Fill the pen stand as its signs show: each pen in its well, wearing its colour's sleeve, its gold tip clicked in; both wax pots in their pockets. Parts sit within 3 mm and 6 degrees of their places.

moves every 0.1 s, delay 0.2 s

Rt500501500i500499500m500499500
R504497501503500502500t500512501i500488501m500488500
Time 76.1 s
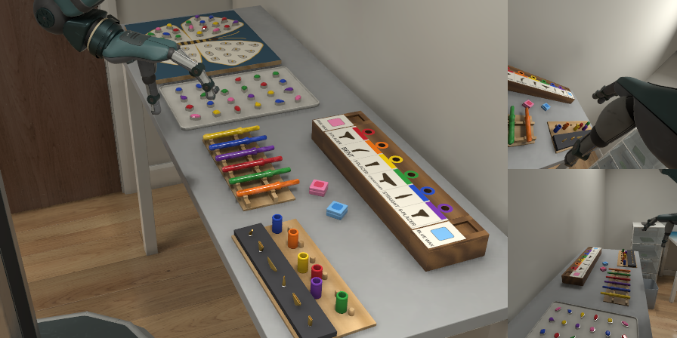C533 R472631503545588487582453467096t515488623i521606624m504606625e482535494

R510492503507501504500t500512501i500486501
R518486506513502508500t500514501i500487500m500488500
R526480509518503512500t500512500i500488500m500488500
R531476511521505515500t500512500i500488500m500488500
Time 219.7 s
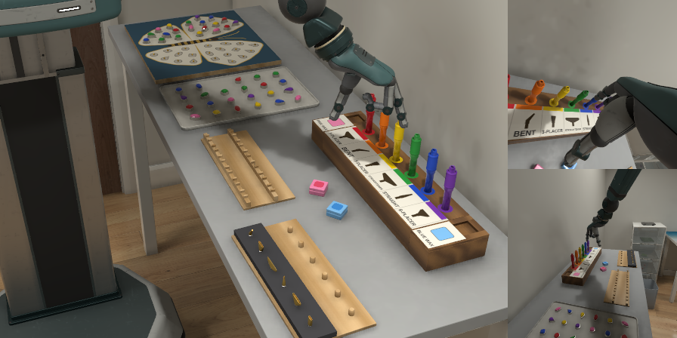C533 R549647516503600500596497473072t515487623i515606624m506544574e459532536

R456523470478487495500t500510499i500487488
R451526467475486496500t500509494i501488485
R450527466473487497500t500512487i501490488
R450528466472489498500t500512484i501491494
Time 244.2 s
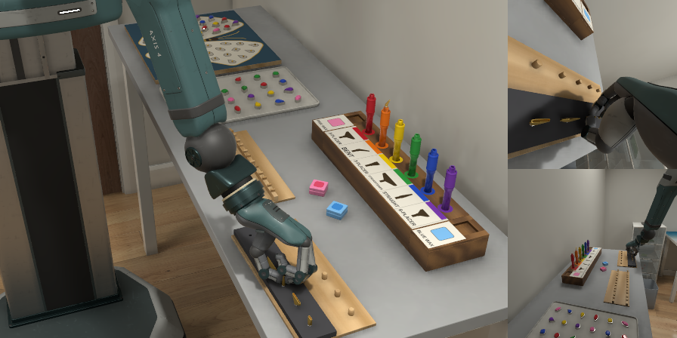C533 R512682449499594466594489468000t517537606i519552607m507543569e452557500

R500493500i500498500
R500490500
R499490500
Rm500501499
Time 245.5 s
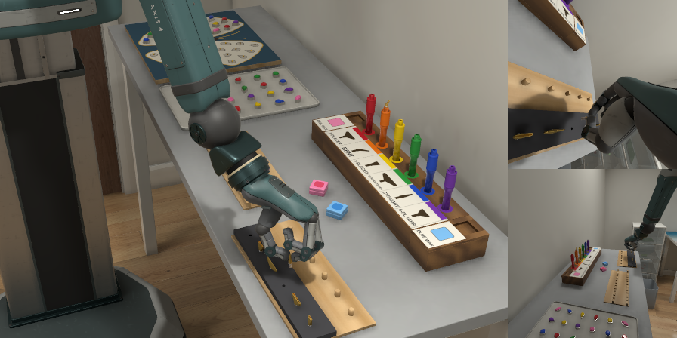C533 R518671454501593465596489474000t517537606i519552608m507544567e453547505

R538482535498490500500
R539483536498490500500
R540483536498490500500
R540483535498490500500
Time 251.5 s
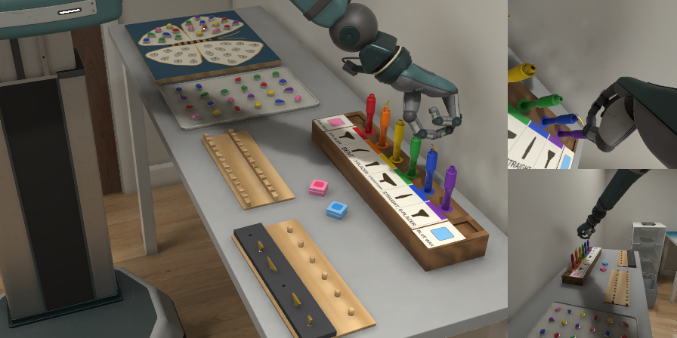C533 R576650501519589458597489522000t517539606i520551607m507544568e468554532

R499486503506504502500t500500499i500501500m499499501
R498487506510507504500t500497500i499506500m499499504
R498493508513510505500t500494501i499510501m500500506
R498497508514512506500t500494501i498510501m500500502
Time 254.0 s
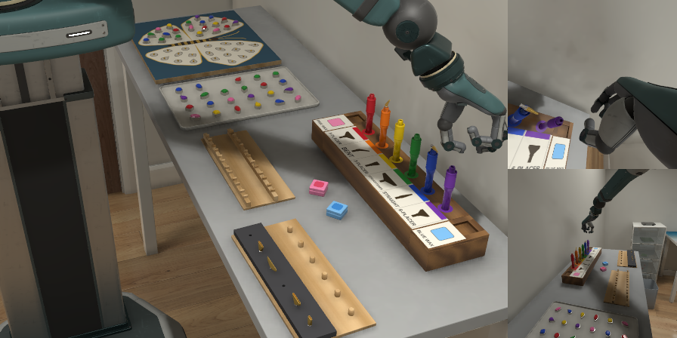C533 R583645483499599484600500496006t517532606i518562608m506543574e478554507

hold
hold
R499501501
R495503510500499500500
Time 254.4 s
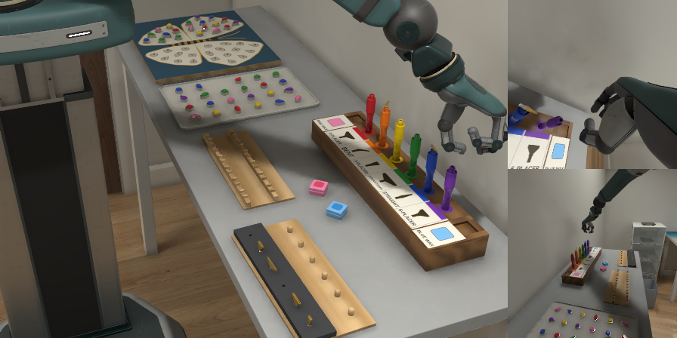C533 R584645482499599484600500496006t517532606i518562608m506543574e478554507

R491506520500497500500
R487510531500496500500
R484513538500495500500
R486511534500496500500
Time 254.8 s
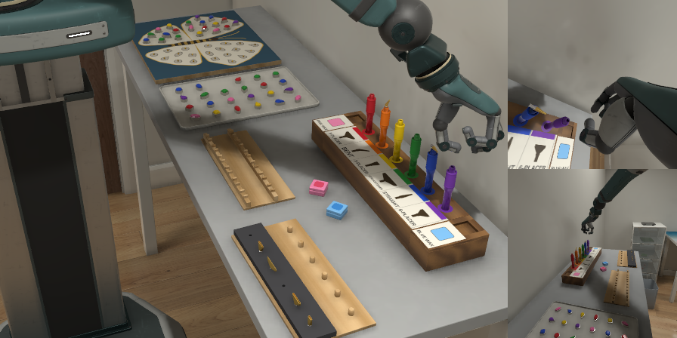C533 R581647487500599484600500498006t517532606i518562608m506543574e478550510

R489508526500497500500
R494504514500498500500
hold
hold
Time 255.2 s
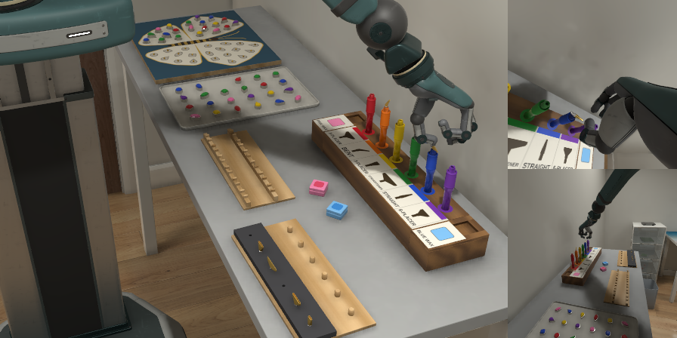C533 R576651499501599484600500503006t517532607i518562608m506543574e477546514

hold
R500503500
R501506500
R501507500
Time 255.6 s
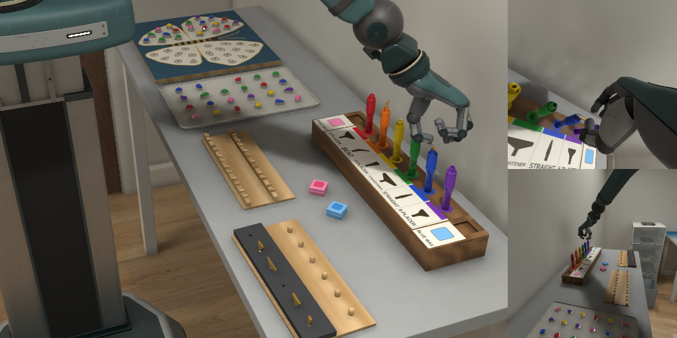C533 R576651500501599484600500504006t517532607i518562608m506543574e477545515

R500506500
R500504500
R500503500
R500502500
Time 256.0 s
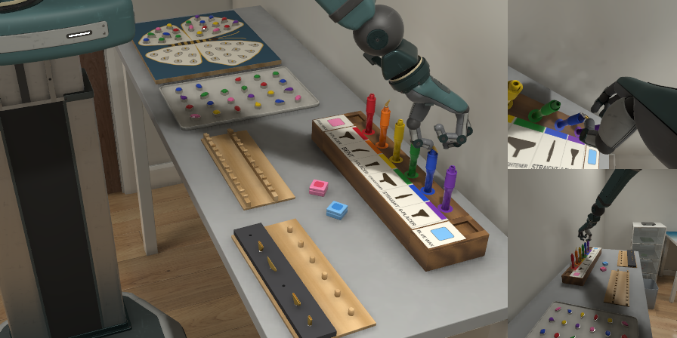C533 R576654500501599484600500504006t517532607i518562608m506543574e478547515

hold
hold
R499500500t500505500i500496500
hold
R499500500i500496500
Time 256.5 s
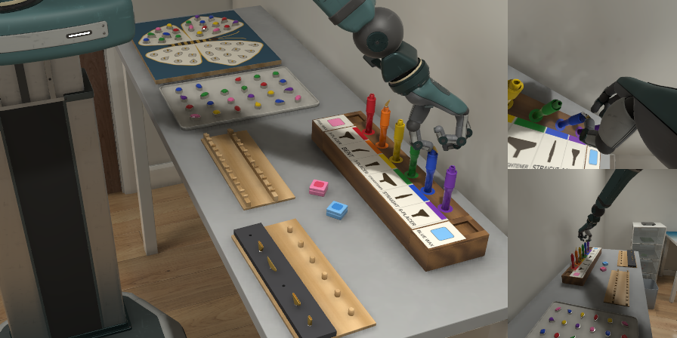C533 R576655500501599484600500504006t517532607i518562608m506543574e478548515

Ri500496500
Ri500496500
Rt500501500i500495500
Rt500502500i500495500
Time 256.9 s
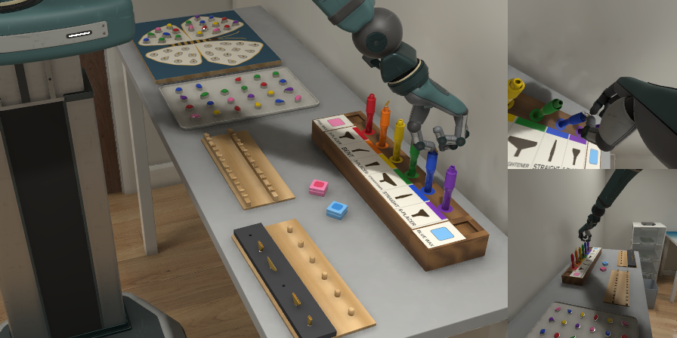C533 R575655500501599484600500504000t517537607i518557608m506543574e478548515

Rt500503500
Rt500499500i500499500
Rt501501498i501498498m500500499
Rt501502497i501497497m500500497
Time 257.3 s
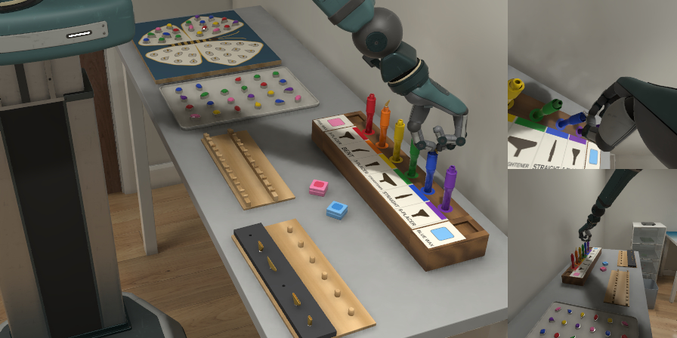C533 R576655500501599484600500504000t517538607i519553609m506543574e478548515

Rt501503498i501496498
Ri500497499m500500497
Rm500500497
Rm500500497
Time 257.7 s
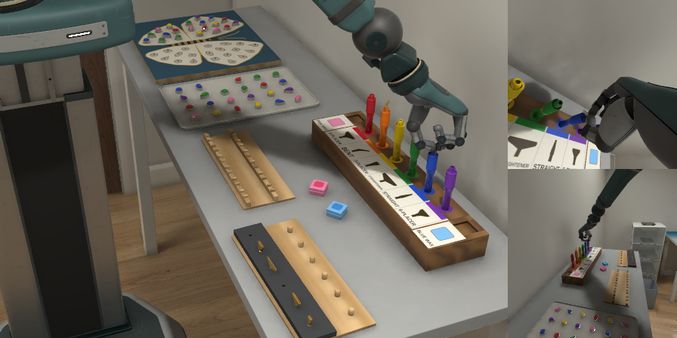C533 R576655500501599484600500504000t518538606i519552608m506544571e478548515

Rm500500497
hold
Rt500505498i501497498m500500497
R500499500t500506498i501496498m500500497
R500497500i501495497
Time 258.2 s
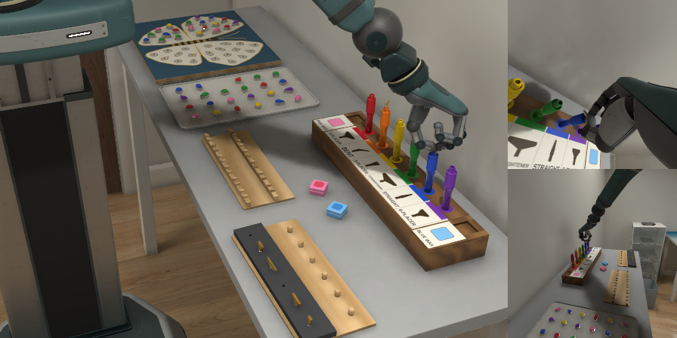C533 R576655500501599484600500504000t518538606i519552608m507544567e478548515

R500494499t500506497m500501498
R500492499m500501498
R500489500
R499488500
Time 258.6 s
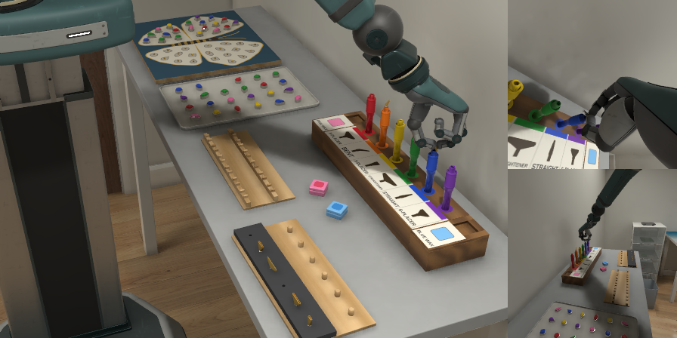C533 R576653500501599484600500504000t518538607i519552608m507545564e478547515

R499491500
hold
hold
hold
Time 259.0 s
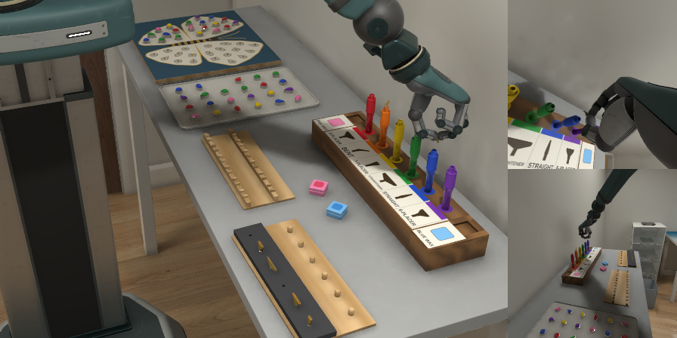C533 R575650500501599484600500504000t518538607i519552608m507545563e477544515

R499499501497497497500
R499499501493493494500
R498498502488488491500
R498498502485485488500
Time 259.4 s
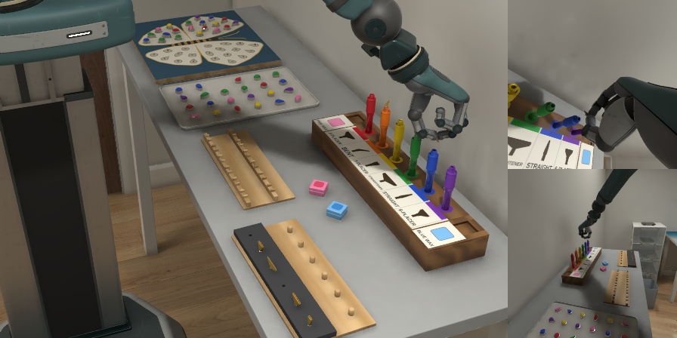C533 R576649500504598482600497507000t518538607i519552608m507545563e477544515

R497498503482485487500
R497499503481485486500
R497499502479486486500
R497500502478487486500
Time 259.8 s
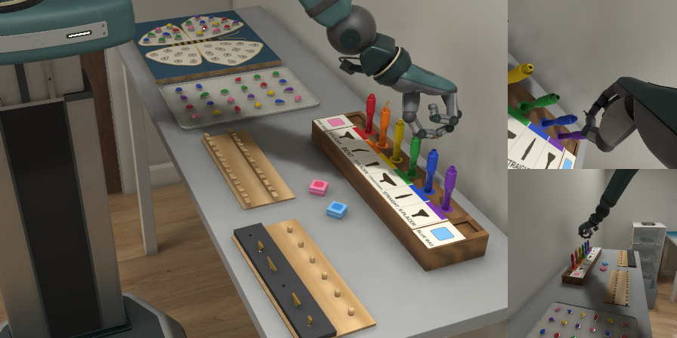C533 R575648501526590464594485529000t518538607i519552608m507545563e476540516

R497501502478488486500
R498501502477489486500
R498501502477490486500
R498501502476492485500
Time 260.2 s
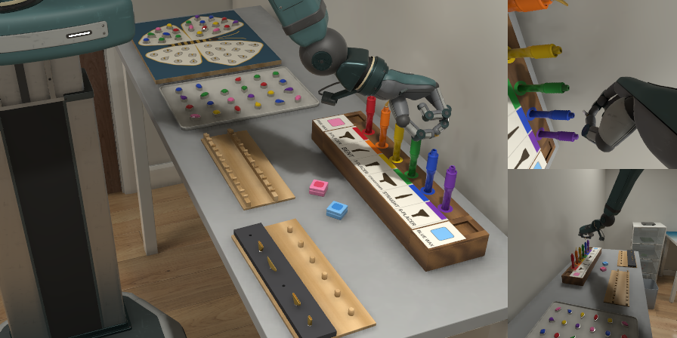C533 R575647501553564444581479554000t518538607i519552608m507545563e477543518

R499502501476493485500
R499503501476495485500
R500503501475496485500
R500503501475498485500
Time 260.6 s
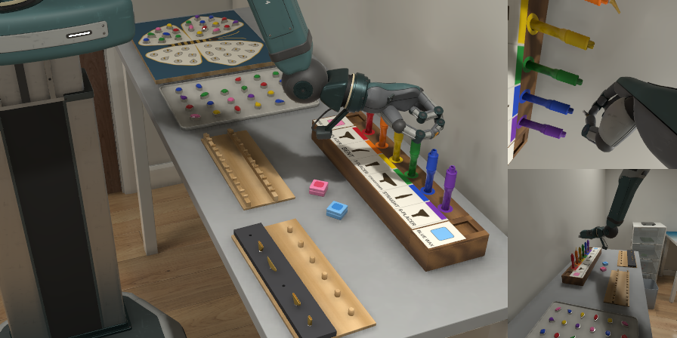C533 R575647501568534435572483567000t518538607i519552608m507545563e479550518

R500504501476499486500
R500504502477500487500
R500503502482501489500
R500503501488501492500
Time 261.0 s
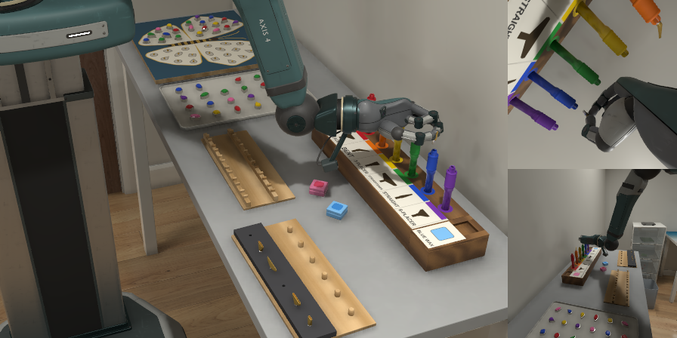C533 R576647501573496432568494573000t518538607i519552608m507545563e482564519

R500502500494501496500
hold
R500499500499500499500
hold
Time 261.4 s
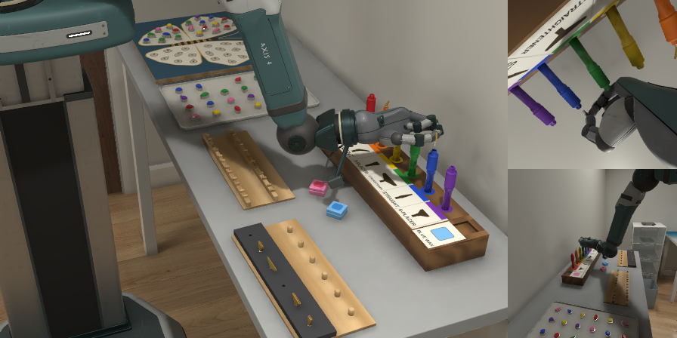C533 R576647502571479433568498573000t518538607i519552608m507545563e482574520

R500500500500500500500
hold
R500501499
R500503499501500500500
R500504499
R500504500
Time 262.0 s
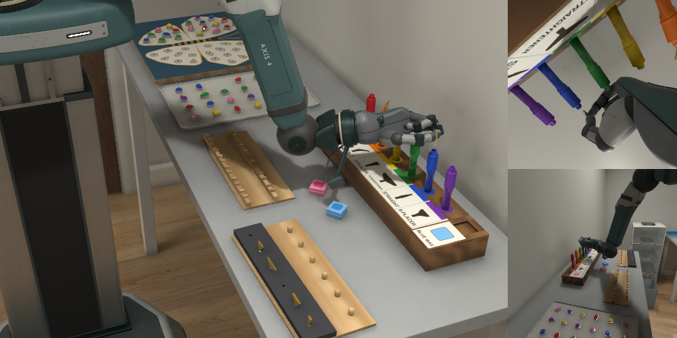C533 R576647502571478433568498573000t518538607i519552608m507545563e482575519

hold
hold
hold
hold
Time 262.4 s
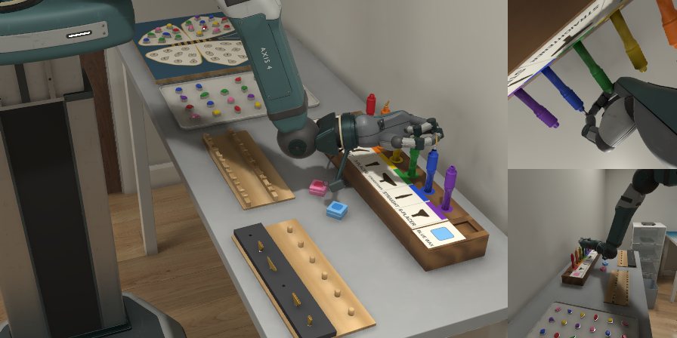C533 R576649502571479433568498573000t518538607i519552608m507545563e482576519

hold
hold
R500501500
R500502500
